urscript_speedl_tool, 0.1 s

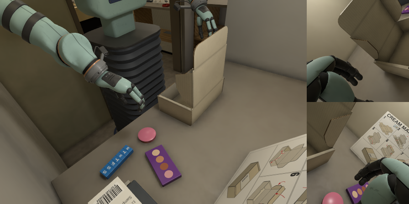R -99 316 385, 17 98 10, 83 -9 -54, 50, tips 13 8 104, 17 71 105, 4 71 105. L 179 278 716, 7 98 -16, -40 17 90, 40, tips 13 -13 105, 18 -66 105, 3 -65 105. Base. Camera 1286, -8 63 77, 99 12 0

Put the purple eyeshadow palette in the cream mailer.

speedl(in_tool([-0.062, 0.113, 0.004, 0.06, -0.28, -1.04]), a=5) # right
rq_move(81) # right
set_thumb([0.002, -0.036, -0.001]) # right
set_index([0.010, 0.040, 0.000]) # right
set_middle([0.000, 0.039, 0.000]) # right
speedl(in_tool([0.000, 0.000, 0.000, 0.00, 0.00, 0.00]), a=5) # left
rq_move(129) # left
set_thumb([0.000, 0.000, 0.000]) # left
set_index([0.000, 0.000, 0.000]) # left
set_middle([0.000, 0.000, 0.000]) # left
set_base([0.000, 0.000, 0.00])
